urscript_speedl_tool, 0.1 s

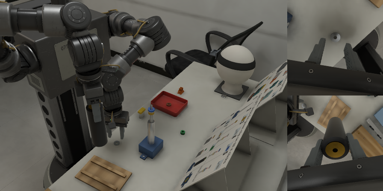R -151 528 619, 0 100 0, 32 0 -95, 49. L -123 807 795, 0 100 0, -98 0 19, 42. Base. Camera 856, -1 60 80, 100 1 0

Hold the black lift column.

speedl(in_tool([0.000, 0.000, 0.000, 0.00, 0.00, 0.00]), a=5) # right
rq_move(164) # right
speedl(in_tool([0.004, 0.001, 0.103, 0.00, 0.00, 0.00]), a=5) # left
rq_move(158) # left
set_base([0.000, 0.000, 0.00])
